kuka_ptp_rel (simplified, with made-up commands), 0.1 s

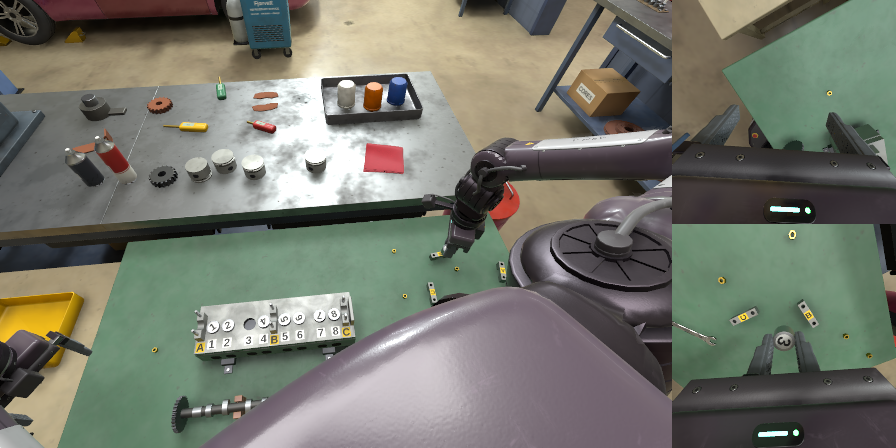R joints 67 98 -106 103 -51 -5 -124, 274 -514 126, 0 0 -100, 60 -80 0, 26. L joints 12 -5 22 98 -27 -110 35, 480 305 182, 0 0 -100, 50 -87 0, 110. Torso joints 832. Base. Head -36 54. Camera 114 -46 788, 47 -34 -81, -59 -81 0

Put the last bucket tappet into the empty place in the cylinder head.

R: PTP_REL {A1 0.98, A2 -1.04, A3 0.79, A4 3.27, A5 -2.26, A6 -2.03, A7 2.86}
R: GRIP(0.0)
L: PTP_REL {A1 0.01, A2 0.03, A3 -0.03, A4 -0.08, A5 0.00, A6 0.05, A7 0.03}
